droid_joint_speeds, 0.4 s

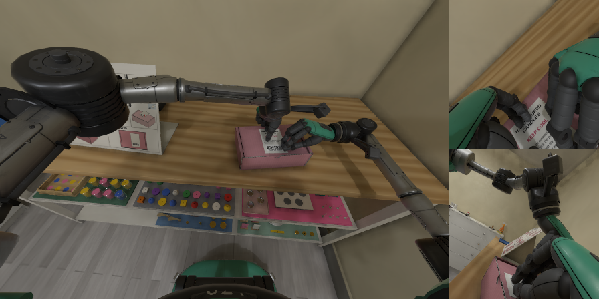R joints 30 43 -14 81 130 -86 -75, 465 -200 85, -8 75 -66, 12 67 74, 0, tips 15 41 125, 24 51 125, 6 51 125, -10 40 66, -22 39 60. L joints 103 2 -102 82 59 -65 76, 529 -155 84, 3 -1 -100, -97 26 -3, 34, tips 15 -23 125, 24 -71 125, 6 -71 125, -10 -40 66, -22 -39 60. Torso joints 241. Base. Head 0 41. Camera 137 0 441, 66 0 -75, 0 -100 0

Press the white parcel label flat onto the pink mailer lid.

[-0.02, -0.01, 0.00, -0.01, -0.01, 0.00, -0.02, 1.00, 0.001, 0.012, -0.004, -0.002, -0.007, -0.001, -0.001, -0.010, -0.001, 0.000, 0.000, -0.010, 0.003, 0.001, -0.010, 0.02, 0.01, 0.01, 0.08, -0.01, -0.05, 0.05, 0.60, 0.000, 0.000, 0.000, 0.000, 0.000, 0.000, 0.000, 0.000, 0.000, 0.000, 0.000, 0.000, 0.000, 0.000, 0.000, 0.000, 0.000, 0.000, 0.000, 0.00, 0.00]
